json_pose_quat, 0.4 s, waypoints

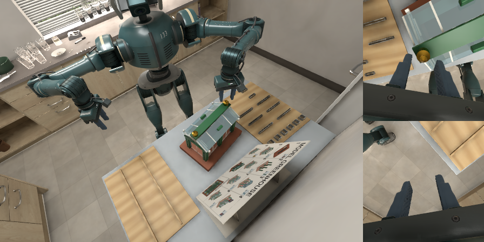R 371 -330 1092, 0 0 -100, 96 -27 0, 40. L 462 216 1060, 0 0 -100, -25 -97 0, 38. Base. Camera 907 -94 1641, -58 11 -81, 36 93 -13
{"right": {"position": [0.371, -0.330, 1.092], "rotation": [0.001, 0.798, 0.603, 0.000], "gripper": 0.040}, "left": {"position": [0.462, 0.216, 1.060], "rotation": [0.000, 0.992, -0.126, -0.001], "gripper": 0.038}, "base": [0.000, 0.000, 0.000]}

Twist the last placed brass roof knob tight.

{"right": {"position": [0.371, -0.329, 1.092], "rotation": [0.001, 0.798, 0.603, 0.001]}, "left": {"position": [0.438, 0.203, 1.090], "rotation": [0.001, 0.999, 0.045, -0.001]}}
